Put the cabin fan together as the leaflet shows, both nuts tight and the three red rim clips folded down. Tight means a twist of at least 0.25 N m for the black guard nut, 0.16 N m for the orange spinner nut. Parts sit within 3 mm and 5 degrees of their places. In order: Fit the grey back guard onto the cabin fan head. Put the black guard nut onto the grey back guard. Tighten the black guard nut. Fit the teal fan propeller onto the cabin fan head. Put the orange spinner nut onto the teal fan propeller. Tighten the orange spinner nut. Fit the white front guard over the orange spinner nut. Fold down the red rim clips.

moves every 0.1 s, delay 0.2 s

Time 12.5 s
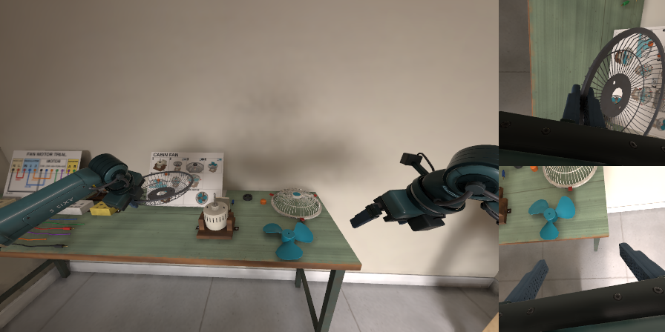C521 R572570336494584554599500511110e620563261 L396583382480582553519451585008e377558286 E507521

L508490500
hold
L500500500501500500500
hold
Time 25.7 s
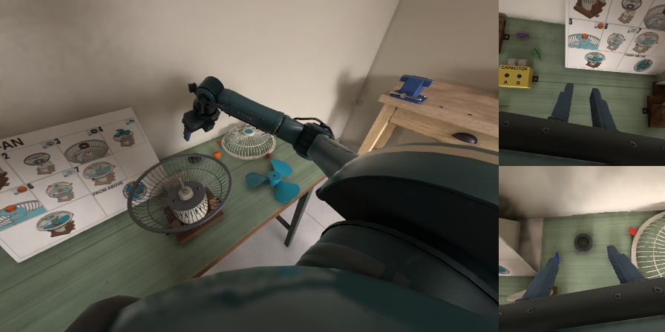C544 R445591390458583537565500576076e537565344 L365562277472584547586500551027e372544182 E462543

R485530514
R491526509501501501500
R495521505
R498512502
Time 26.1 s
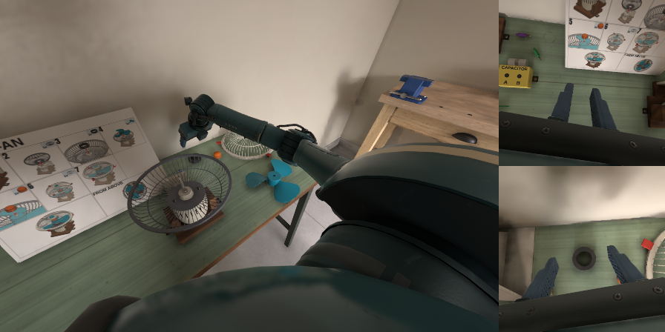C544 R437605397457582538566500575076e527569342 L365562277472584547586500551027e372544182 E462543

hold
R500500500
hold
R500502500
R498509500
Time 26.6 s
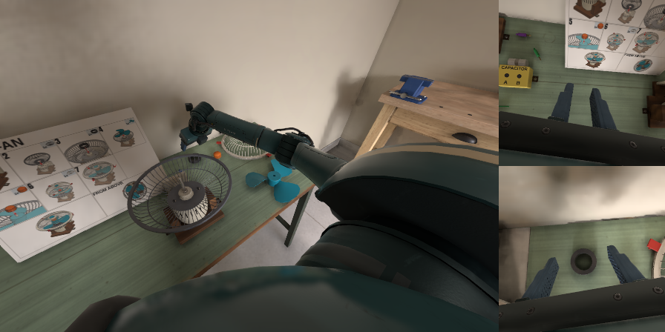C544 R436609398457582538567500574076e525571341 L365562277472584547586500551027e371544182 E462543

R495518500
R494525500
R496528500
R498526500
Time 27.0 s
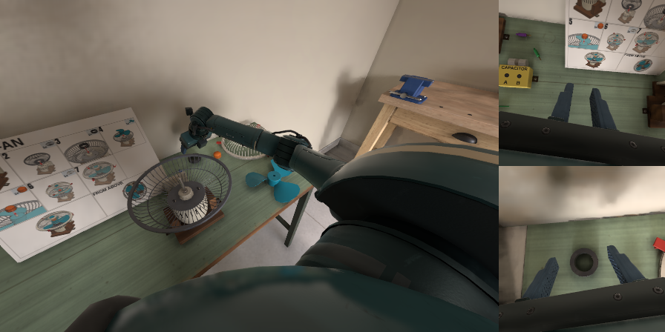C544 R435614398457582538567500575076e524572341 L365562277472584547586500551027e371544182 E462543

R499521500
R499514500
R500510500
hold
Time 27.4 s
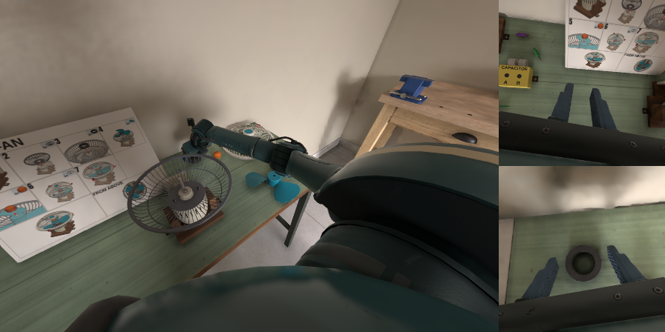C544 R434624398457582538567500574076e521575338 L365562277472584547586500551027e372544182 E462543

hold
hold
R500500500500500500491
hold
hold
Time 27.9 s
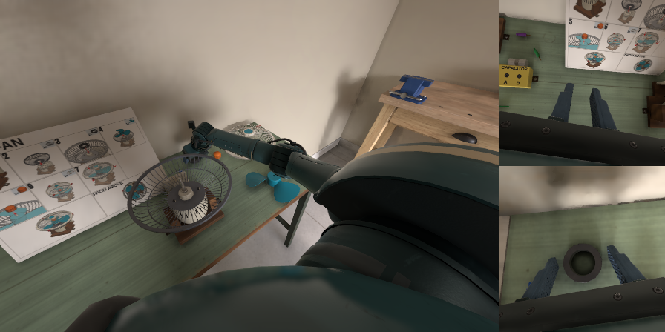C544 R434626398457582538567500574076e521576338 L365562277472584547586500551027e372544182 E462543

R500500500500500500491
hold
R500500500500500500491
hold
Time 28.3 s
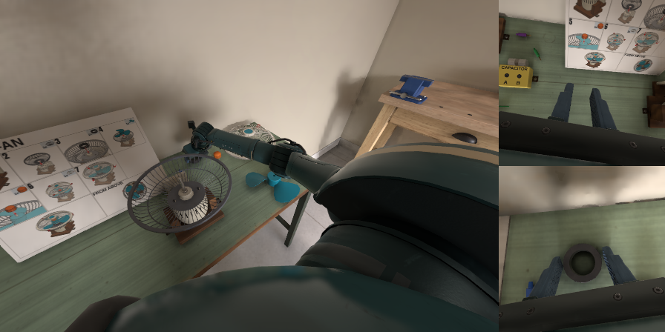C544 R434626398457582538567500574058e521576338 L365562277472584547586500551027e372544182 E462543

hold
R500496500
R500490500500500500491
R500481500
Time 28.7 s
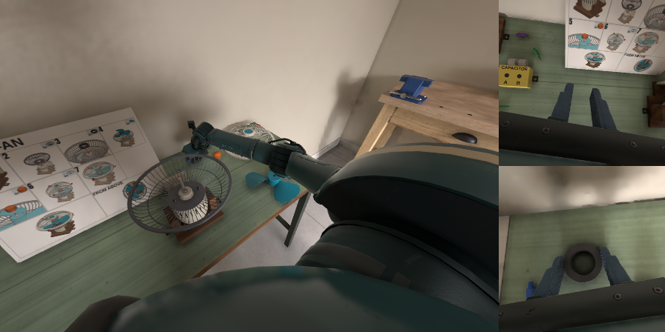C544 R434626398457582538567500575055e521576338 L365562277472584547586500551027e372544182 E462543

R500474499
R501469497
R502467494
R502471490
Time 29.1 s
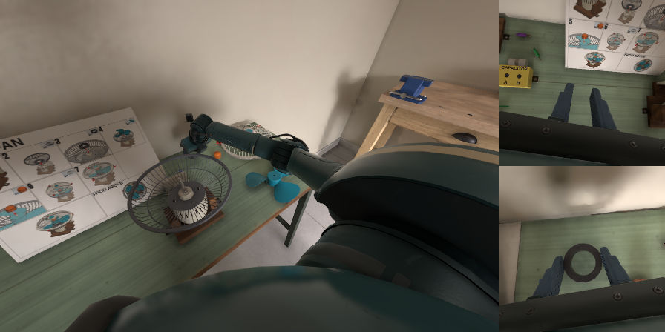C544 R434617398457582539567500574055e522574339 L365562277472584547586500551027e372544182 E462543

R503477489
R502485491
hold
R500499499
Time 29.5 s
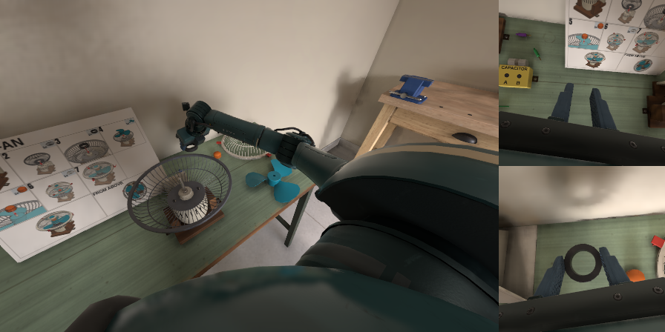C544 R435607394457582539567500574053e526570342 L365562277472584547586500551027e372544182 E462543

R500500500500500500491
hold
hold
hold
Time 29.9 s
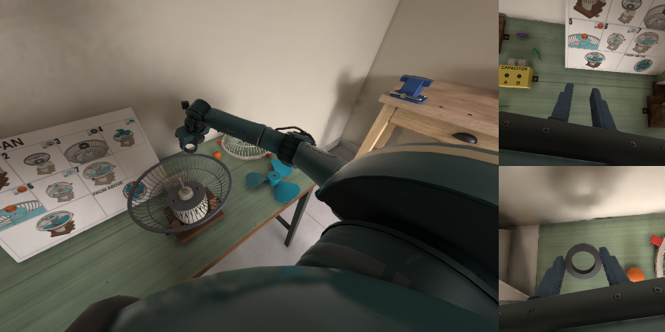C544 R435605393457582539567500574053e526570342 L365562277472584547586500551027e372544182 E462543

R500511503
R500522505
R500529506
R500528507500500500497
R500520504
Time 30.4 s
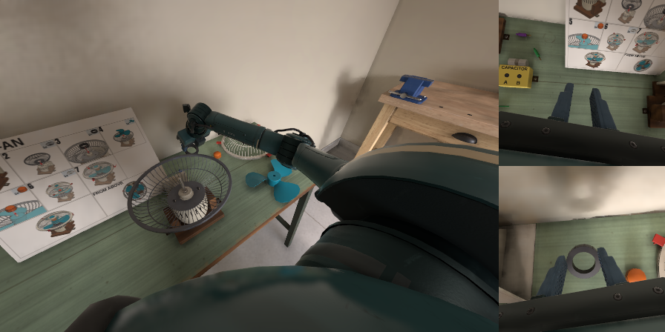C544 R435608394457582538567500574048e526572341 L365562277472584547586500551027e371544182 E462543

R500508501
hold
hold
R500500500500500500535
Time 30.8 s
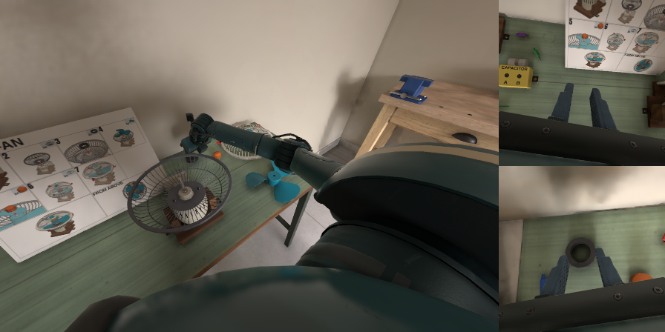C544 R435618396457582538567500574041e525574340 L365562277472584547586500551027e372544182 E462543

hold
hold
hold
hold
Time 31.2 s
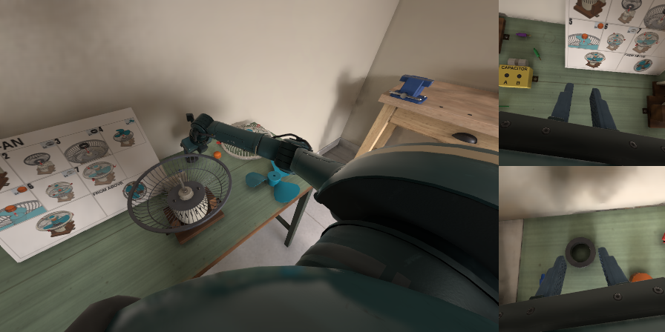C544 R435618396457582538567500574054e525574340 L365562277472584547586500551027e372544182 E462543

hold
hold
hold
R498502501500499500500
R495508502500497500500
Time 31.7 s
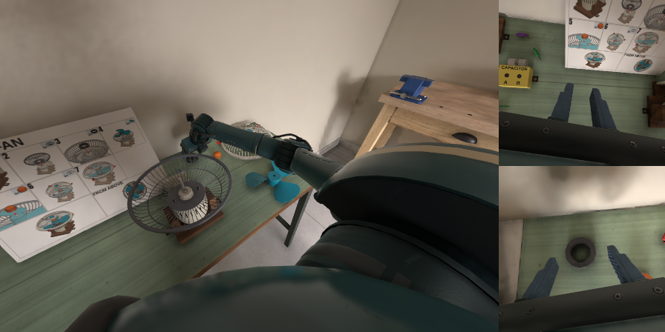C544 R435618396457582538567500574076e525574340 L365562277472584547586500551027e371544182 E462543

R493514503500495500500
R491517504500494500500
R491515505500495500500
R493511504
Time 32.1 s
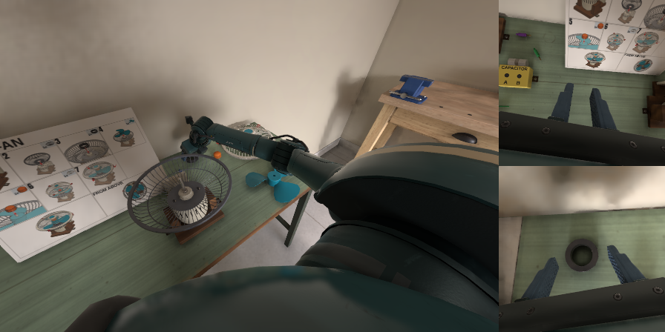C544 R433622397455582536563500578076e522574339 L365562277472584547586500551027e371544182 E462543

R496506503
hold
R500500500
R501501500501500500491
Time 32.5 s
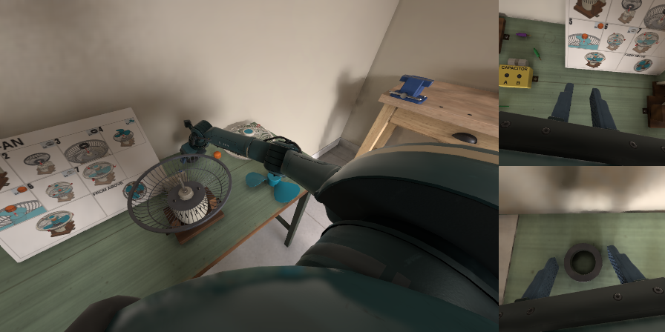C544 R430626399454582534560500580076e517574338 L365562277472584547586500551027e372544182 E462543

R501501500
R500500500500500500491
R500499500500500500491
R500500500500500500491
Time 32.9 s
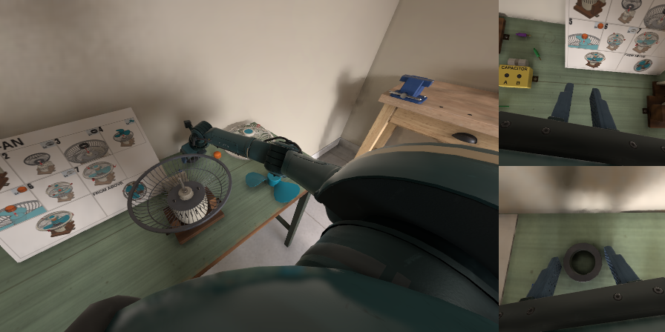C544 R430626399454581535560500580063e518575338 L365562277472584547586500551027e371544182 E462543

R500500500500500500491
hold
hold
R500501500500500500491
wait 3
R500494500
R500486500
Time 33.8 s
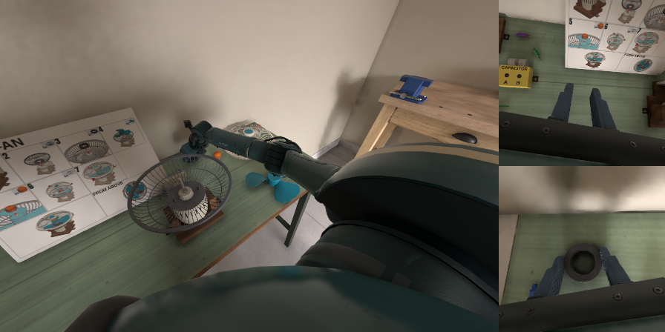C544 R430626399454581535560500580054e518575338 L365562277472584547586500551027e371544182 E462543

R500476500
R501471498
R501467495
R502468492
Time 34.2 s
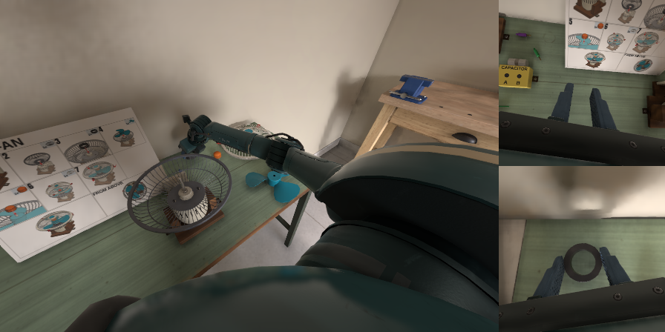C544 R430619398454581535560500580054e519573339 L365562277472584547586500551027e372544182 E462543

R503474490
R503480490
R502489493
hold
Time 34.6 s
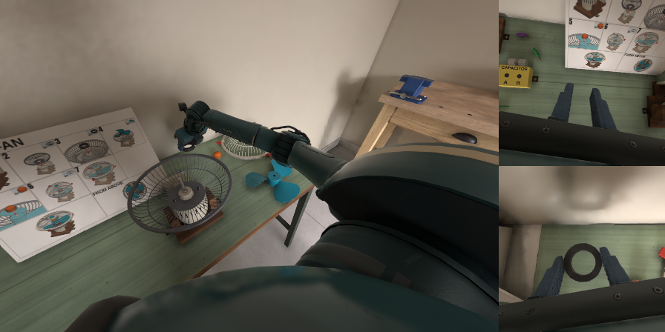C544 R431608396454581535560500580054e523569342 L365562277472584547586500551027e372544182 E462543

hold
hold
R503494492
R507486484
R510480477500499500500
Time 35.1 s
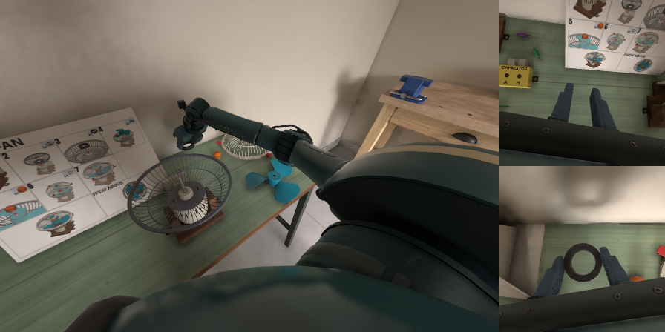C544 R432605394454582535560500580054e524569342 L365562277472584547586500551027e372544182 E462543

R512476472
R513473468
R515471465499499500500
R515470464
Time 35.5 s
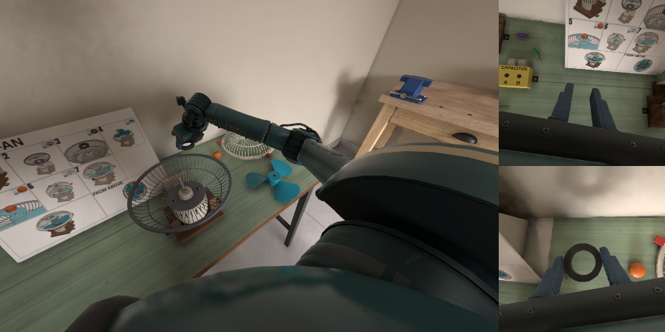C544 R436597384453581535559500580054e531568343 L365562277472584547586500551027e372544182 E462543

R515469464500498500500
R515469464
R515469464
R515471463499499499500
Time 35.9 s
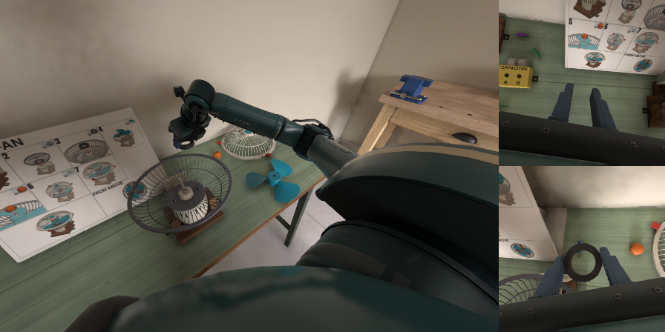C544 R442584369452581534558500581054e538566344 L365562277472584547586500551027e372544182 E462543

R514472462499498499500
R511475460
R507481456500499500500
R502490454500499500500
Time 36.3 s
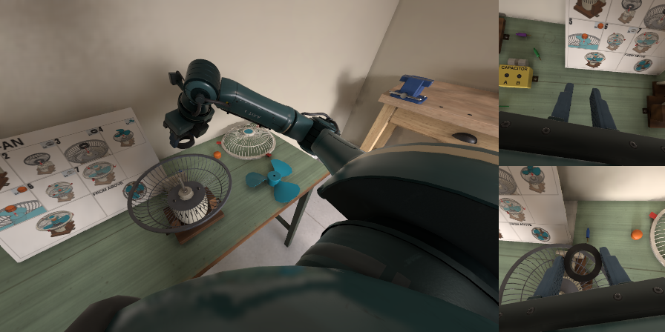C544 R448571353452581533557500582054e540561346 L365562277472584547586500551027e372544182 E462543

R498499455e483492502
R497512465500499500500e491497501
R498521477500498500500
R499524488
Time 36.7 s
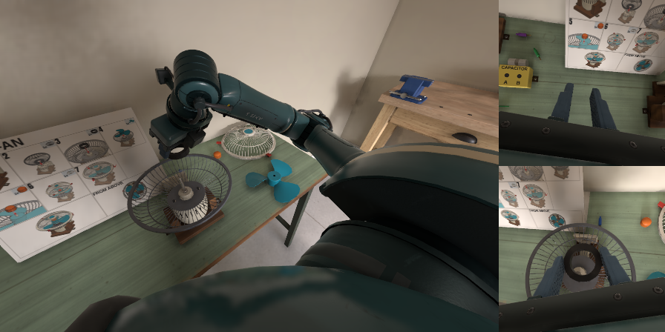C544 R450566334452581533556500583054e534559346 L365562277472584547586500551027e372544182 E462543

R499520496
R500512500
R500504500
R500500500
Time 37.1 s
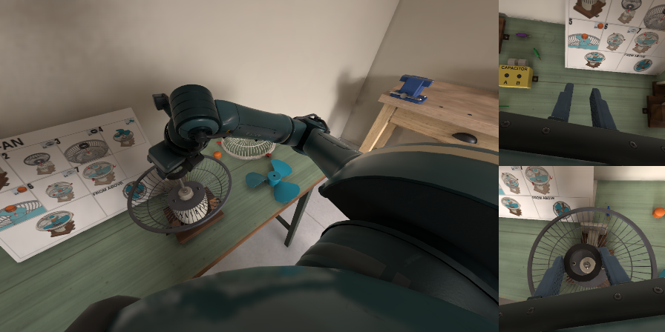C544 R449575328451581532554500584054e534562345 L365562277472584547586500551027e372544182 E462543

hold
R500501500
R500506500
R501512500
R501518500
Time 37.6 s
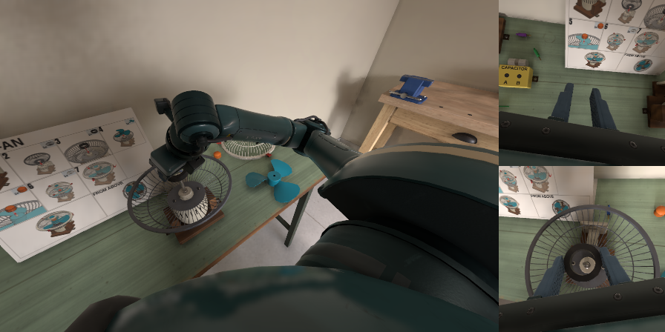C544 R449576328451581532554500584054e534563345 L365562277472584547586500551027e372544182 E462543

R501523500
R501522500
R501518500
R500513500
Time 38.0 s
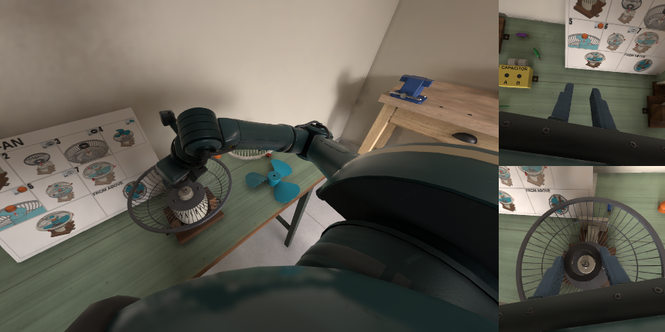C544 R449584328451581532554500584054e537567344 L365562277472584547586500551027e372544182 E462543

R500509500
R500508500
R500508500
R500508500
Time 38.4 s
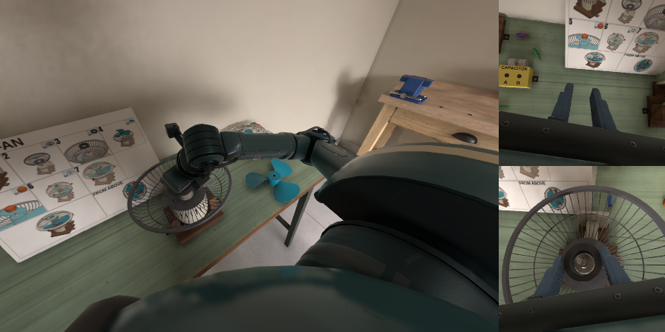C544 R450590328451581532554500584054e539569343 L365562277472584547586500551027e372544182 E462543

R500507500
R500507500
R500507500
R500507500
